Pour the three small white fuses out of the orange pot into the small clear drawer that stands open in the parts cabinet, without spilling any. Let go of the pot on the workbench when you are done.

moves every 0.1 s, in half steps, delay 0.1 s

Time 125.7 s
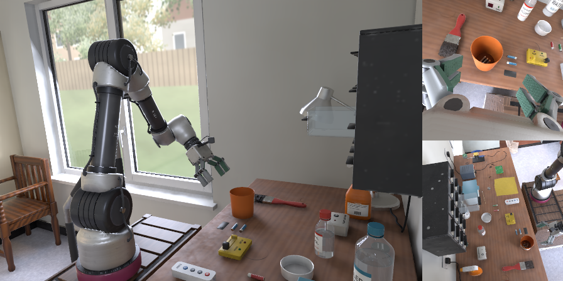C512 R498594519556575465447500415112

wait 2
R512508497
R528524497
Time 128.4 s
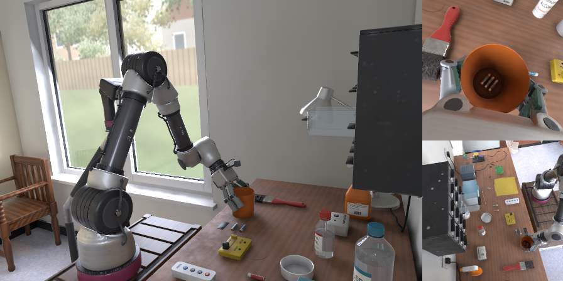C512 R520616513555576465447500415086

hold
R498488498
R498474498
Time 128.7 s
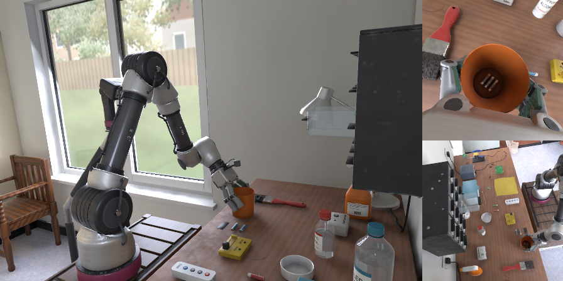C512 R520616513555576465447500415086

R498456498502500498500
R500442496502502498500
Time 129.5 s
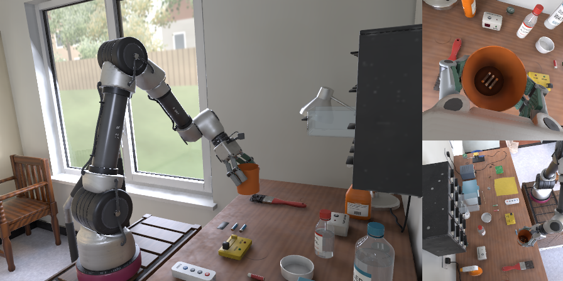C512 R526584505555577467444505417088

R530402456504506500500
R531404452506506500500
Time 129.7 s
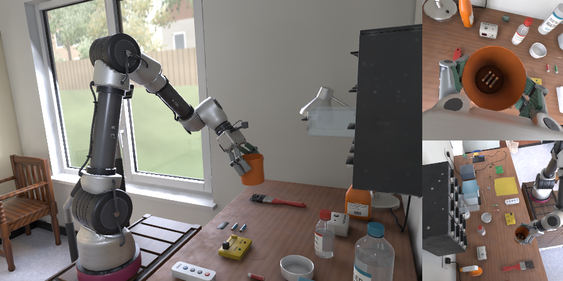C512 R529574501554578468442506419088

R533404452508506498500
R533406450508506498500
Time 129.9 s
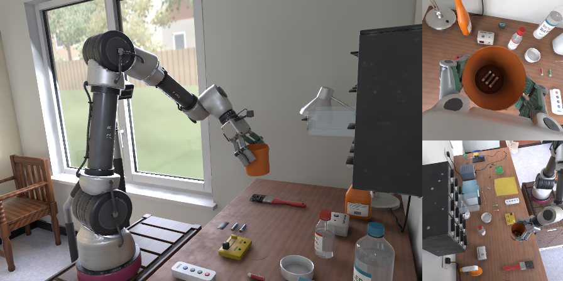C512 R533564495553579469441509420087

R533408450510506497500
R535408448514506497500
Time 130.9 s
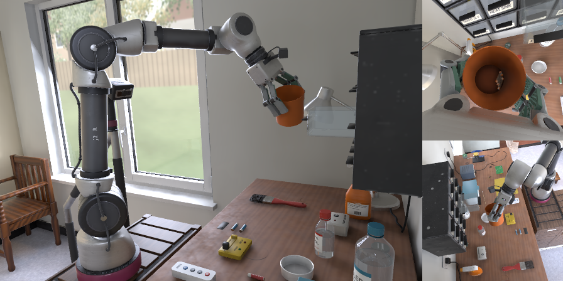C512 R554519467558582505435549442087

R536434454536504492500
R536438454536504492500
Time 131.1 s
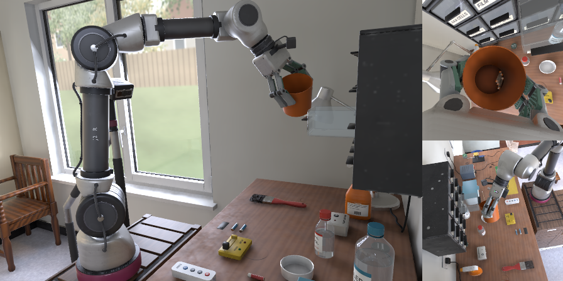C512 R558512462560579515436558450087

R536444454534504492500
R536450456532504492500
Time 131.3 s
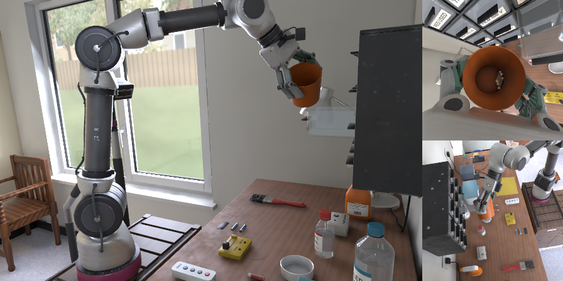C512 R562506457562574524437566459087

R528462466528502493500
R519474475520502495500
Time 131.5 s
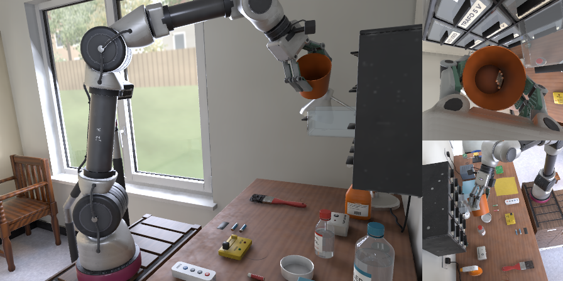C512 R566502453564570531438571467087

R509484487
R502494498502500498500
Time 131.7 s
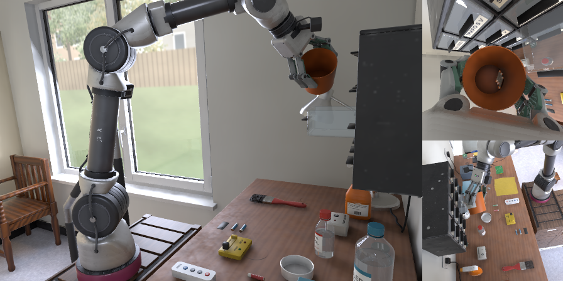C512 R567500451565568534439573471087

hold
hold
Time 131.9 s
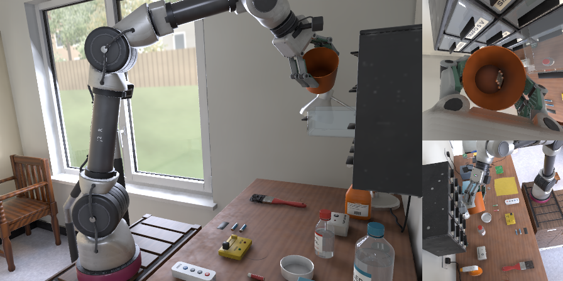C512 R567500451566567534439574471087

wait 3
R496498502
hold
hold
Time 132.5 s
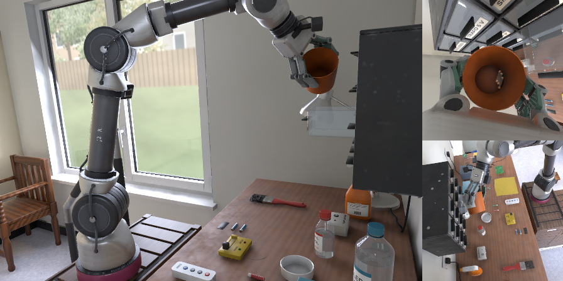C512 R567501451565568534439574471087

R498496502
hold
R498500500506500500500
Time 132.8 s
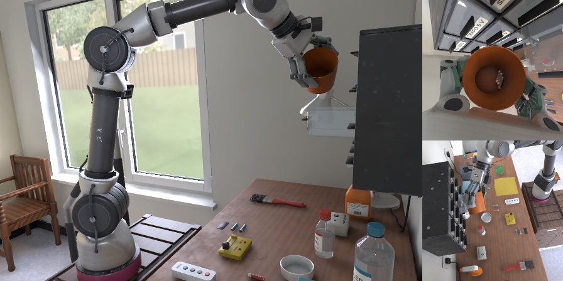C512 R567500452565568534439574471087

R500504494514500499500
R503508488520498499500
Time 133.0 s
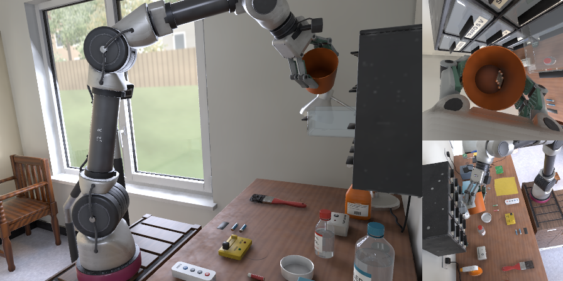C512 R567501451566566537439575474087

R503510484528498497500
R503508482534498494500
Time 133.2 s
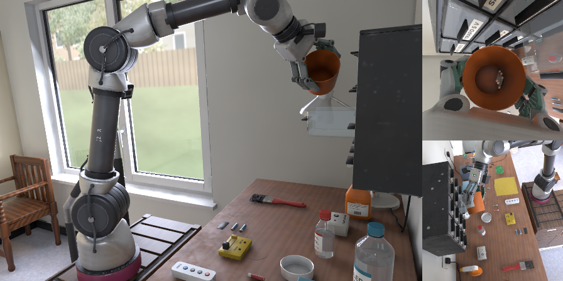C512 R568503449566561544440578482087

R503504482536498494500
R503502482536498492500
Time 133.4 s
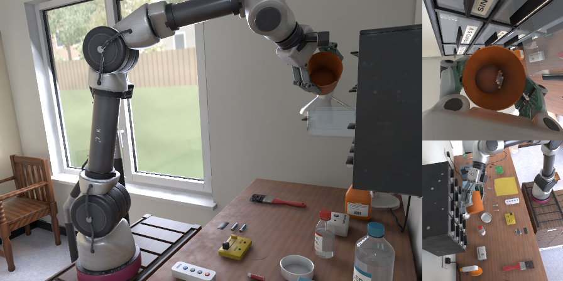C512 R568504447567553552442581492087

R501500482536498490500
R497498484536498490500
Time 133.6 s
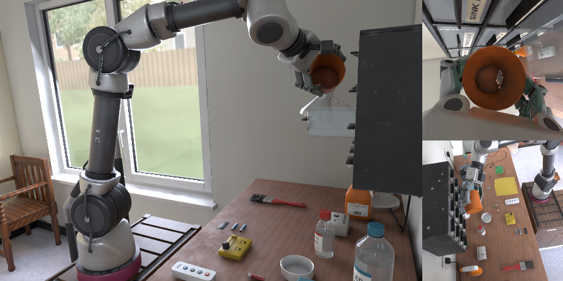C512 R569504445569543559445584503087

R495496486536498490500
R493494488534500490500
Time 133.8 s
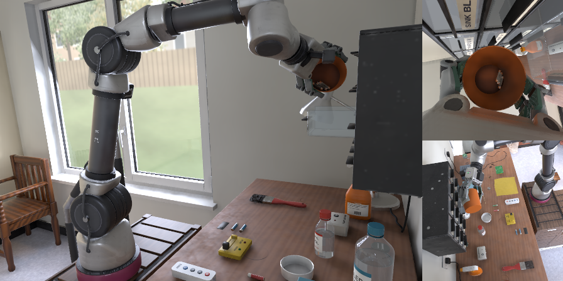C512 R569504444570532564448584514087

R491492488532500490500
R491492490530500490500
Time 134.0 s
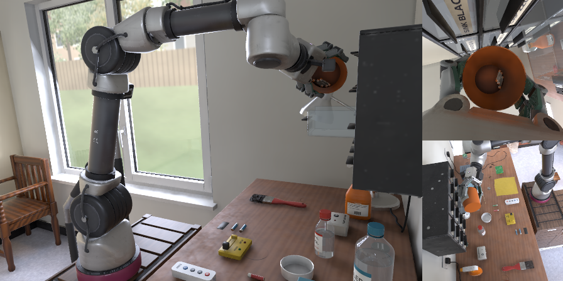C512 R568503442571522567451584525087

R491492490526498491500
R492492492524498491500
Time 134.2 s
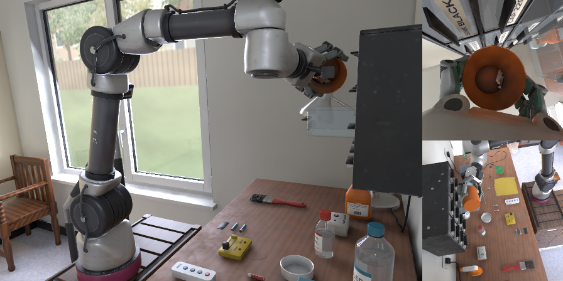C512 R567503441572512569454583533087

R494494492524500493500
R494494492524500493500
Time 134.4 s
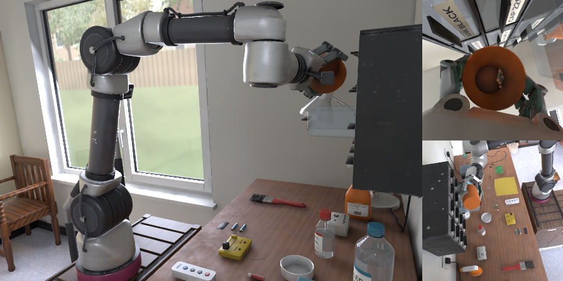C512 R567502440572504569457581540087

R492494492522500493500
R492494492522500493500
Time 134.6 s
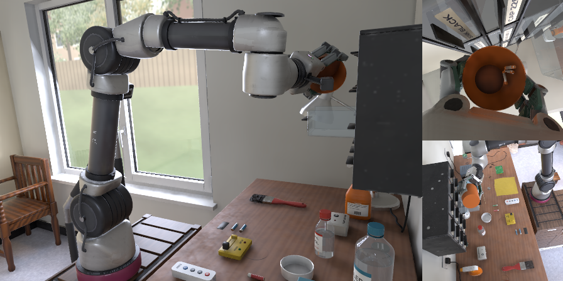C512 R566502439572496569459578547087

R492494492522498493500
R494496492520498495500
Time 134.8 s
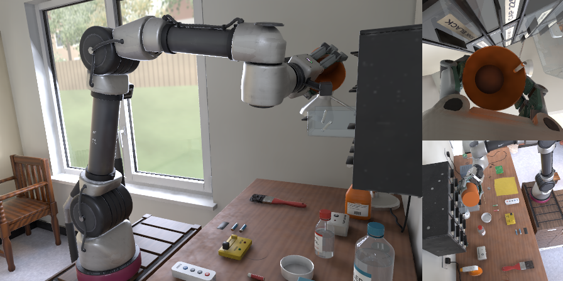C512 R565501438572489569461575553087

R494496494516500495500
R496496498510500495500
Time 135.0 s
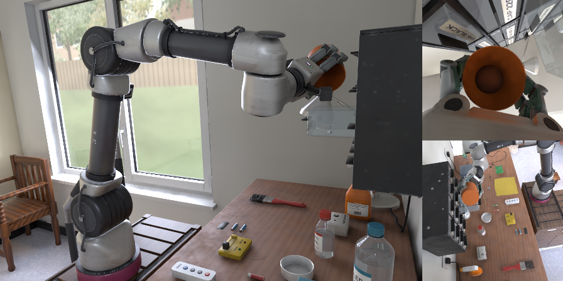C512 R565501437572483568462572558087

R496496500
hold
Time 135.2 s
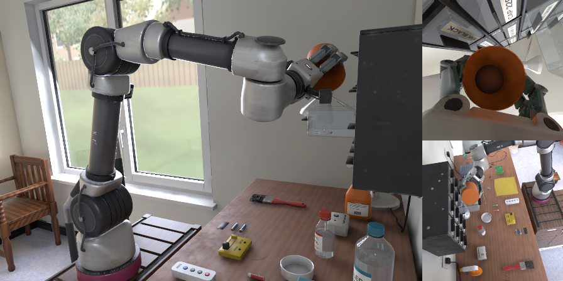C512 R565501437571482568463571559087

R498496502500500500500
hold
hold
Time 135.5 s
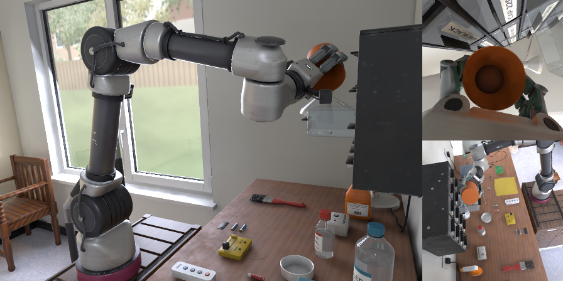C512 R565501437571482568463571559087

R491498513494500502500
R483500523484500503500
R476500533474498505500
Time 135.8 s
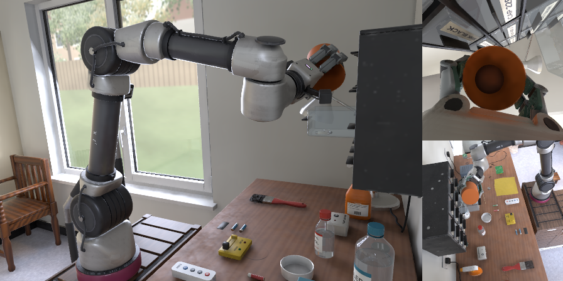C512 R564501438571484568462573557087

R470502540468498508500
R468504542464498508500
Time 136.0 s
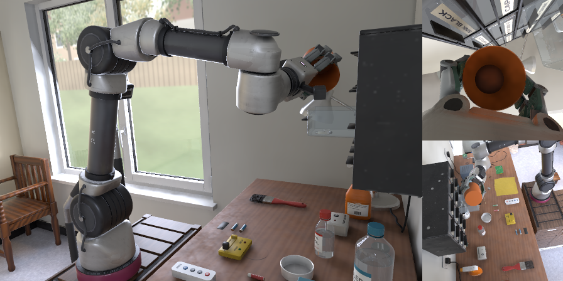C512 R561502442571493570460578549087

R468508542462498508500
R470514544462498508500
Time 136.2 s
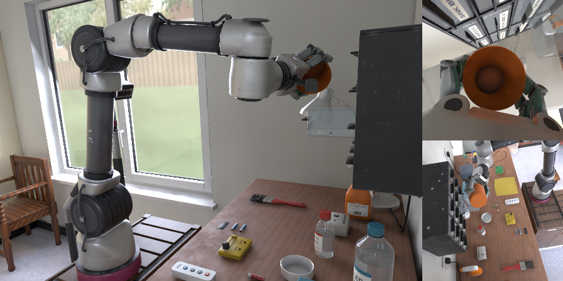C512 R558503446571504571457582537087

R472518542462498510500
R476524539462498510500
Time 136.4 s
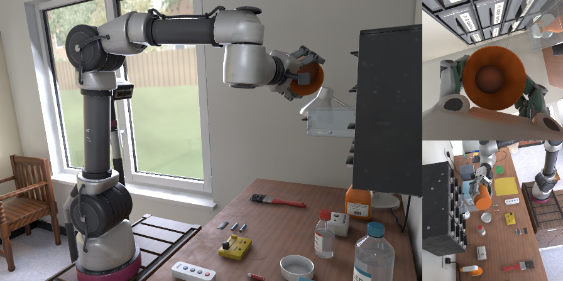C512 R555505451570516570455585525087

R478526537462498508500
R480532535462498508500
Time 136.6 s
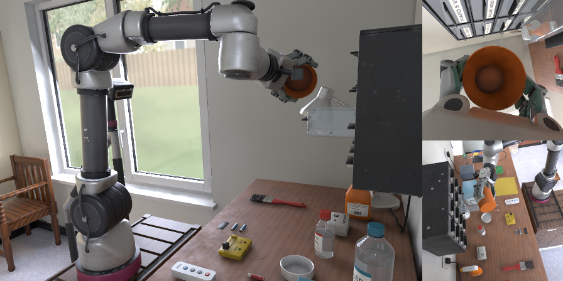C512 R553508455568528567451587513087

R482534533462498508500
R486540531462498508500
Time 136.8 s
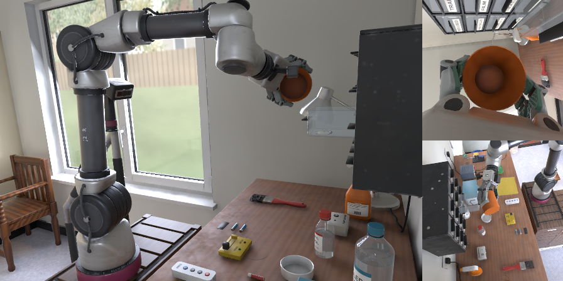C512 R551512458567540563449586500087

R490542529462496508500
R493546526462496508500
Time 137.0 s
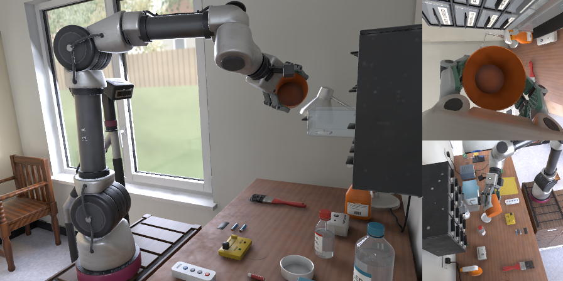C512 R550517462565550558447584487087

R495550522462498506500
R495552520462498506500
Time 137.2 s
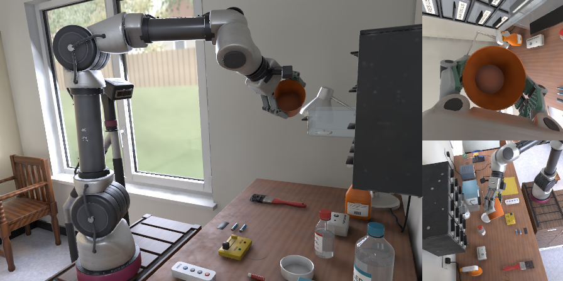C512 R549522464562560551445579475087

R497554520462498506500
R499558520462498506500
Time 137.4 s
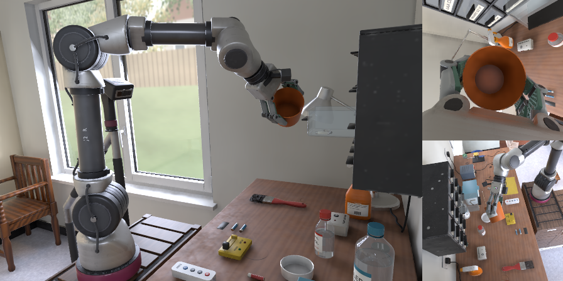C512 R549528466560568543443574463087

R499560518464496508500
R501562516464496508500
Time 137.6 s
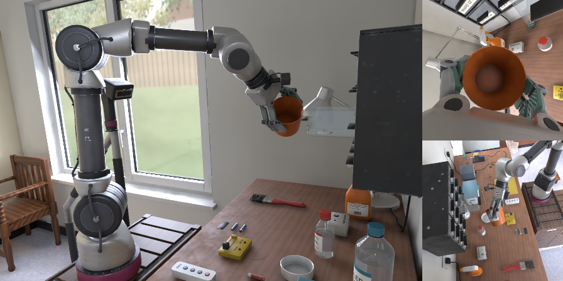C512 R549535468558575533442566452087

R503562514462496506500
R503564516462496504500
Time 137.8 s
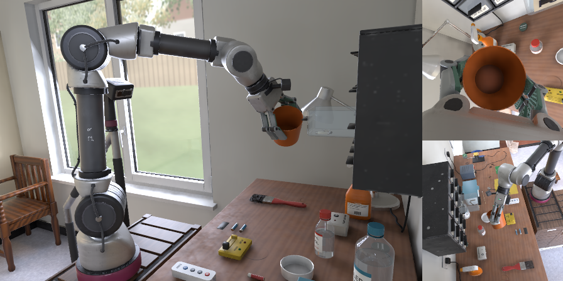C512 R550542470555580524441557443087

R503568516462496506500
R503572514462496506500
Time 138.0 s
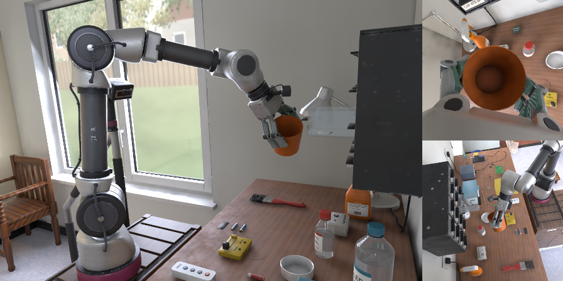C512 R550549471553584513441547434087

R505576514464496504500
R505582514464496504500
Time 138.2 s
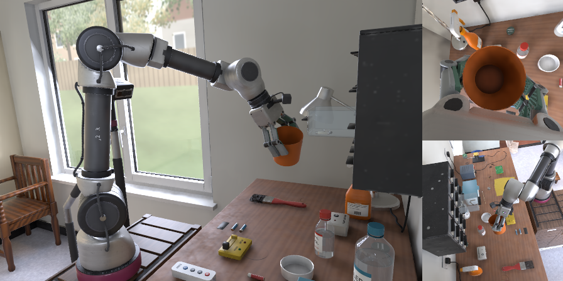C512 R551557473550586502441536427087

R505588516464496504500
R505596516466494502500
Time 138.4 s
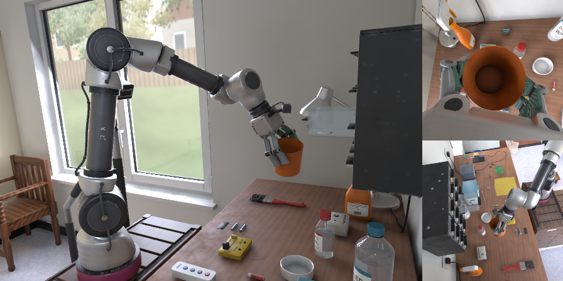C512 R552567474549587490442524422087

R505604516470494502500
R505606512476494501500
